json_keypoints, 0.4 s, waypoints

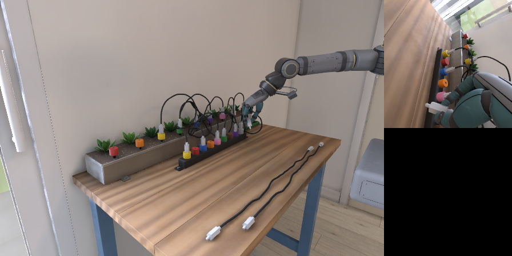R 522 42 128, 23 -15 -96, 53 85 0, 3, tips 12 29 104, 13 51 105, 6 38 52. Base. Camera 128 773 354, 65 -70 -30, -73 -68 -1
{"arm": {"points": [495.0, 59.3, 243.9, 516.4, 32.2, 128.5, 528.4, 51.6, 128.4], "thumb": [12.4, 29.1, 104.0], "index": [13.3, 51.0, 105.3], "middle": [5.6, 37.9, 52.3]}, "base": [0.0, 0.0, 0.000]}

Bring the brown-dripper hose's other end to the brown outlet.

{"arm": {"points": [517.5, 45.5, 211.0, 588.6, 7.1, 121.7, 595.8, 25.7, 121.7], "thumb": [14.6, 41.4, 99.9], "index": [15.0, 39.7, 101.4], "middle": [5.6, 38.0, 52.2]}}
